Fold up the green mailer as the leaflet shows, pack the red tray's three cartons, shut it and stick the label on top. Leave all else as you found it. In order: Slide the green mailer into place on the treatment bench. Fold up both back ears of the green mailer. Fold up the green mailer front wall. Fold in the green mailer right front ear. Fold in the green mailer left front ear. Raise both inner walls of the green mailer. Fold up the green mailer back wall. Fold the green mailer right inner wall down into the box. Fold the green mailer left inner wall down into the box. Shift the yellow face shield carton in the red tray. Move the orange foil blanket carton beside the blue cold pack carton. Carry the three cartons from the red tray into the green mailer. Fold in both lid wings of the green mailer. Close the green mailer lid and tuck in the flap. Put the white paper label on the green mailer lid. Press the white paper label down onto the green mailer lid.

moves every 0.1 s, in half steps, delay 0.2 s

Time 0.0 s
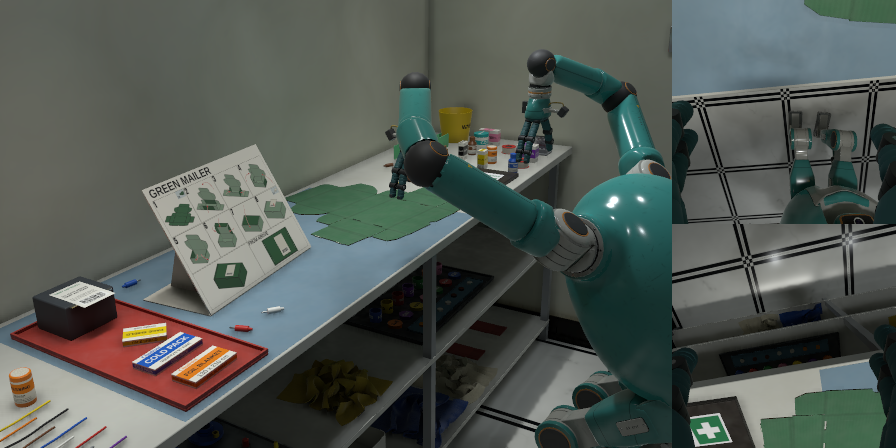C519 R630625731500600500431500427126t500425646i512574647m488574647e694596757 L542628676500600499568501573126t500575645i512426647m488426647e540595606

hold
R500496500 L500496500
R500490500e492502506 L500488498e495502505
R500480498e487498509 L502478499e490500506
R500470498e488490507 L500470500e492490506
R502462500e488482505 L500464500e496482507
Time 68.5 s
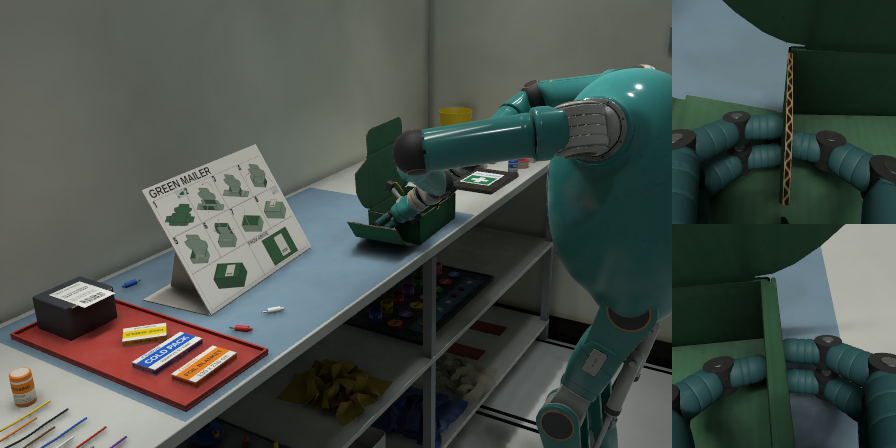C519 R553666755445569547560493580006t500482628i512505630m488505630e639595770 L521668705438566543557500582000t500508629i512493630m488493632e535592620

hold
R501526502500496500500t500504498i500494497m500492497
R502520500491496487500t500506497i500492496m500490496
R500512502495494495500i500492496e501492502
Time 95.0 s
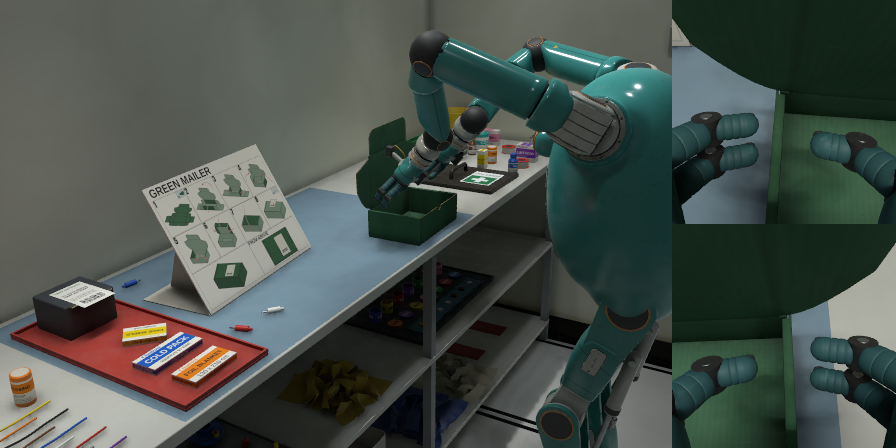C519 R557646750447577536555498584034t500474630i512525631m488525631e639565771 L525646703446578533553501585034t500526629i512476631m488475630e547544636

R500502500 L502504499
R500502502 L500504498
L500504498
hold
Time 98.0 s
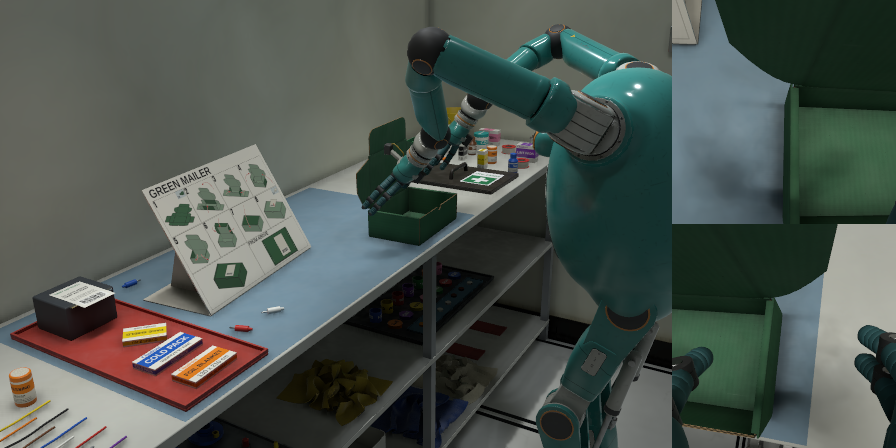C519 R568638755450586511540511591105t500438646i512561647m488561647e655558777 L525642695452578540558494581126t500590636i512411637m488412638e544542625

R552422531478472497500t500505500i500488500m500488500 L496468439512514486500t500487505i500512506m500514505
R551418527484472498500t500507500i500488500m500489500 L497466437514514487500t500490503i500512504m500513503
R549416526486474499500t500508500i500488500m500488500 L497466437514514487500t500494501i500510502m500511501
R544414523487476501500t500508500i500488500m500488500 L498474456511512490500i500513500m500512500
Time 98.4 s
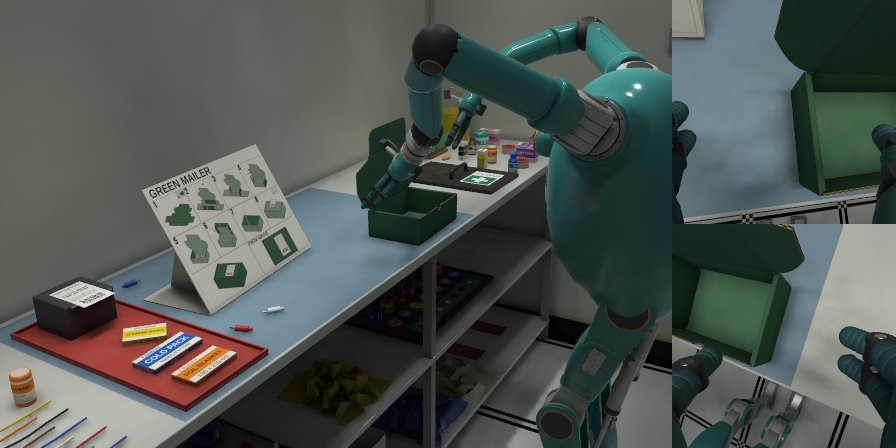C519 R580622761455588483521528594084t500445646i512547647m488547647e677554780 L525635683465578551565481574126t500574645i512425645m488428646e544538602

R540414522489478502500t500509500i500488500m500488500e534486494 L500490482t500497500i500511500m500505500
R532412522491480502500t500509500i500488500m500488500e522484493 Lt500491500i500504500m500505500
R524410518495484503500t500509500i500495500m500494500e512482493 Lt500493500m500501500
R516430510498488501500t500511500i500495500m500494500 Lt500494502i500507501m500509501
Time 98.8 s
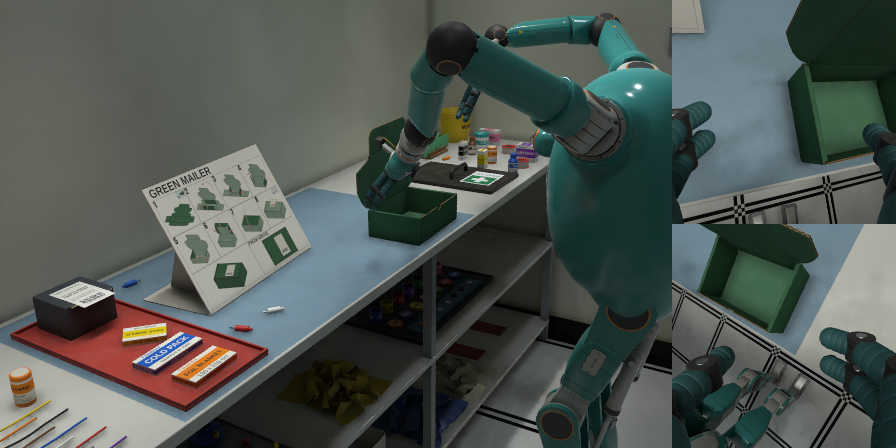C519 R589603766459585468504537593060t500456646i512532647m488533647e688552780 L526631675473577558568472568111t500568646i512440647m488439647e548536586

R506470501t500512500i500497500m500496500 Lt500500499i500503500m500501500
Rt500505500i500499500m500499500 Lt500498499
Rt500507498i500492498m500492498 Lt500495500i500503500m500503500
Rt500505500i500499500m500499500 Lt500484501i500512501m500512501
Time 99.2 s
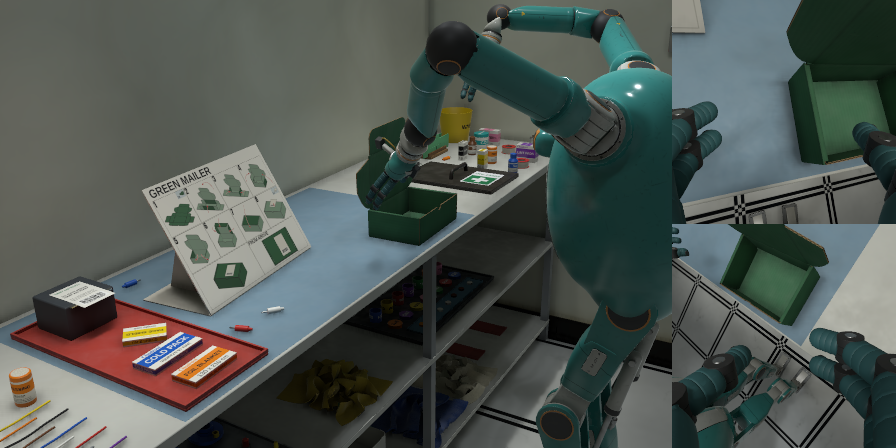C519 R592591768460584463497539592041t500468646i512526647m488526647e689550779 L525631675473577558568472568101t500562646i512443647m488444647e548536587

Rt500508499i500495499m500495499 Lt500500499i500498500m500498500
Rt500515496i500491497m500490497 L500498500t500504499i500495499
R498500500t500500501i500502500m500502500 L500496500
Rt500495501 Lm500497499
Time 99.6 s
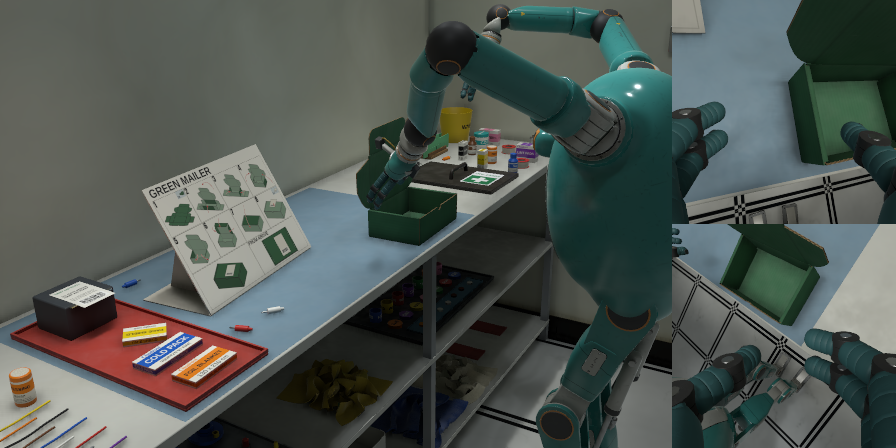C519 R592591768460584463497539592029t500476645i512522646m488522646e689550779 L525631676473577558568472568091t500554646i512447648m488447648e548536587

Rm500507502
Ri500503501
hold
hold
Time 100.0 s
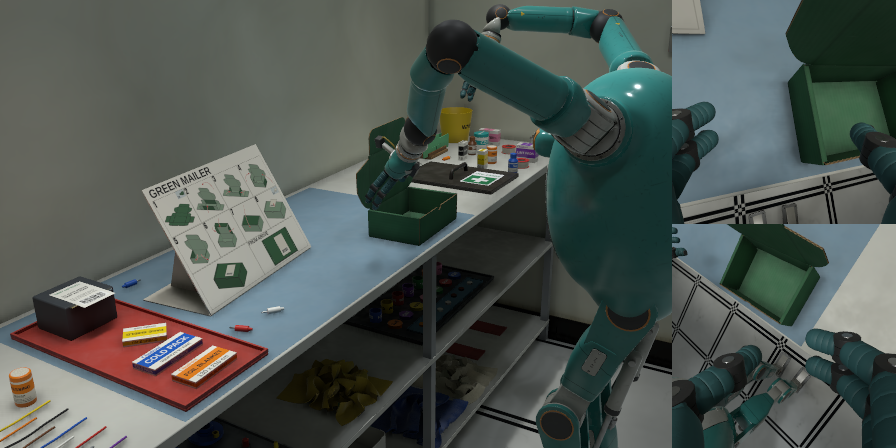C519 R592591768460584463497539592034t500474645i512525646m488525647e689549779 L525631676473577558568472568100t500559646i512442646m488442647e549535587

L501500504500500498500
L503496511505502497500
L509490521509506496500
L517486531514508495500
L523482539516512492500e494510501
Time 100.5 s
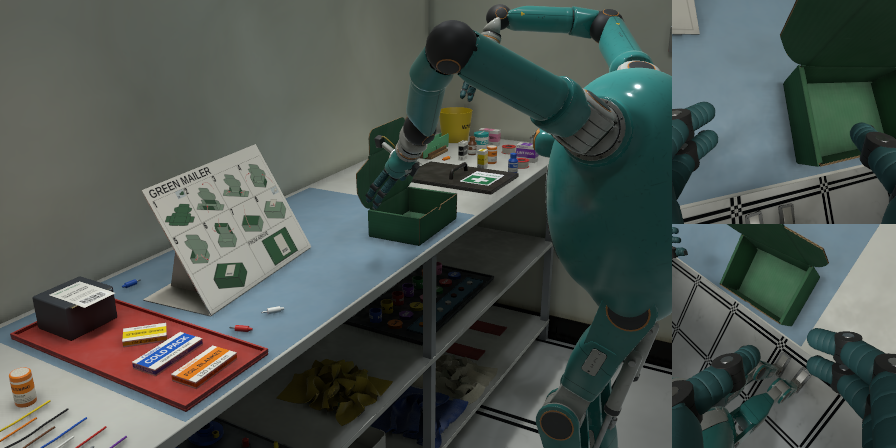C519 R592591768460584463497539592034t500474645i512525646m488525647e689549779 L526630677475576560568470567100t500559646i512442646m488442646e549536587

L530476544519514488500e494510501
L540472547522518487500e492514500
R500502502 L548472547522522485500e489518502
L554468542521524482500
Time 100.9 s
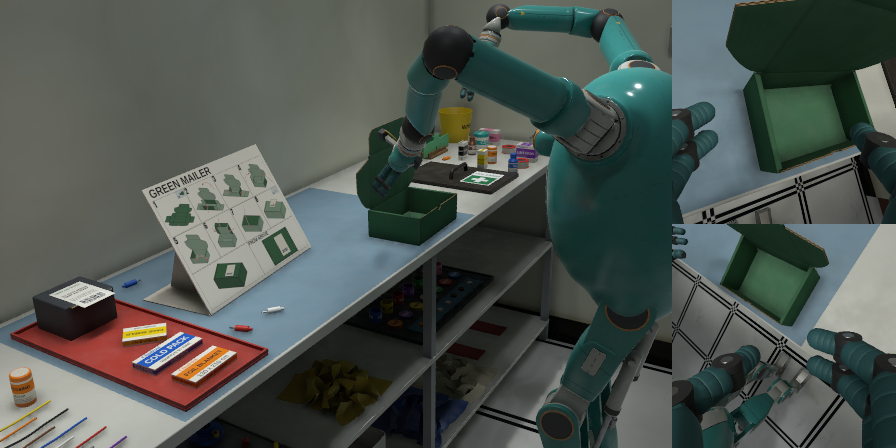C519 R592591768460584463497539592034t500474645i512525646m488525647e689549778 L532625687486568572571457555100t500559646i512442646m488442646e547538587

L559464535519526482500
L566470526515530479500e488530491
L564476516509532480500e487532493
L562484501500534482500e489528493
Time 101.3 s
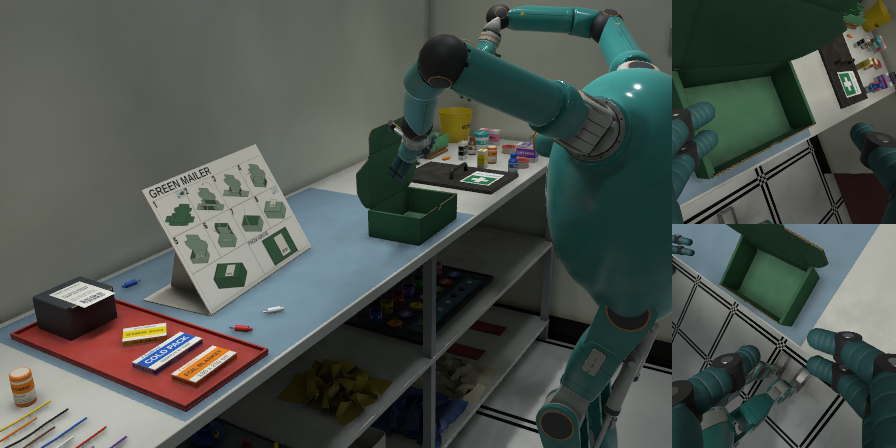C519 R592591768460584463497539592034t500474645i512525646m488525647e689549779 L545618696509557581573440534100t500559646i512442646m488442646e545542587

L558494489494534482500e489528495
L546500478487530486500e490530491
L533510467481526493500e491534487
L517522457474522498500e493532488
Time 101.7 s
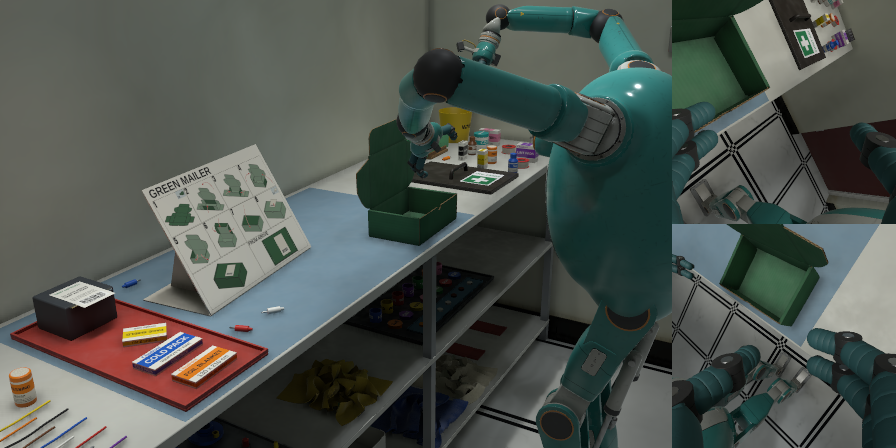C519 R592591768460584463497539592034t500474645i512525646m488525647e689549779 L559615696537555575570430517100t500559646i512442646m488442646e543548586

L499528452468516505500e494528490
L481534450465508510500e494528490
L465540448462500513500e494526490
L447536448460492519500e497524489
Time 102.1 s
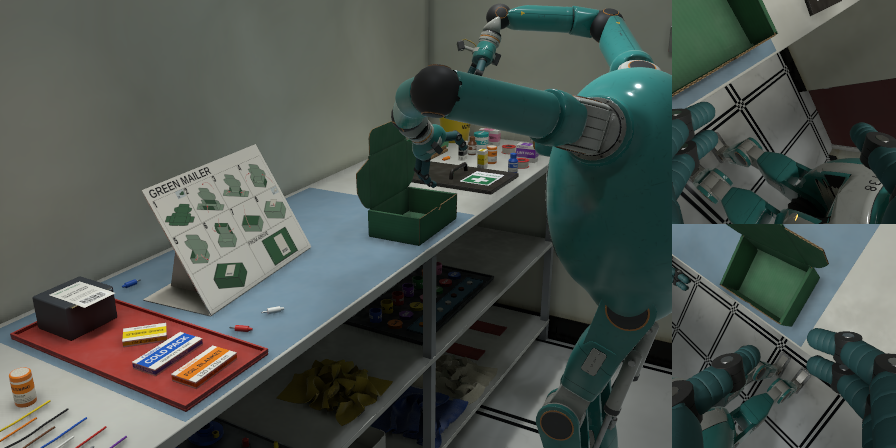C519 R592591768460584463497539592034t500474645i512525646m488525647e689549778 L562620686546569556573434521100t500559646i512442646m488442646e541554583

L434530449463486524500e498522489
L426526449465480526500e499520487
R500502500500500500500 L422524450467474527500e498520489
R500500500 L421514454471470528500e500518490
